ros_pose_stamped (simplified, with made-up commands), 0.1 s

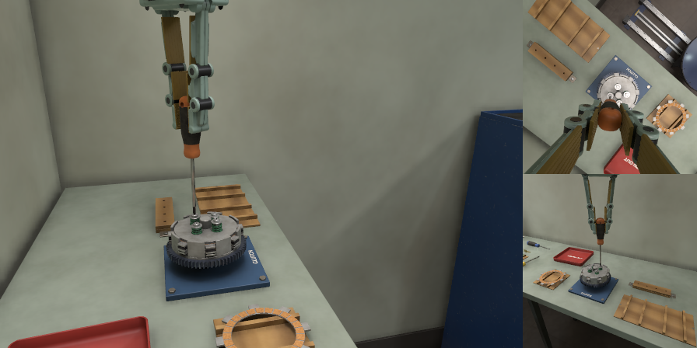R 822 -21 271, 0 0 -100, -95 32 0, 31. Base. Camera 429 524 395, 42 -85 -32, -90 -44 0
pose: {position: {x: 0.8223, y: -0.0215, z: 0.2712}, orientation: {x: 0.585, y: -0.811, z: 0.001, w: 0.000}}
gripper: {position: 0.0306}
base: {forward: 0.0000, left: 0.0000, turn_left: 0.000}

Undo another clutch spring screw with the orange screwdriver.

pose: {position: {x: 0.8223, y: -0.0215, z: 0.2679}, orientation: {x: 0.582, y: -0.813, z: 0.002, w: 0.000}}
gripper: {position: 0.0214}
